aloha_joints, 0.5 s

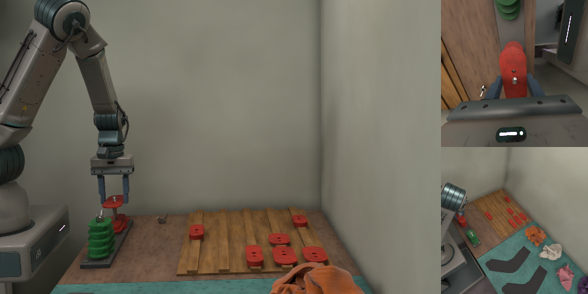R joints 16 28 67 139 -44 38 -5, 297 218 96, 0 1 -100, -100 0 0, 51. Torso joints 498. Base. Camera 605 -1321 478, -1 99 -16, 100 0 -3
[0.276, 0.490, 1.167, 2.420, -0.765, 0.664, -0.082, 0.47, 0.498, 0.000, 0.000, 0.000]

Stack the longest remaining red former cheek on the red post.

[0.092, 0.566, 0.948, 2.441, -0.954, 0.554, 0.075, 0.38, 0.498, 0.000, 0.000, 0.000]
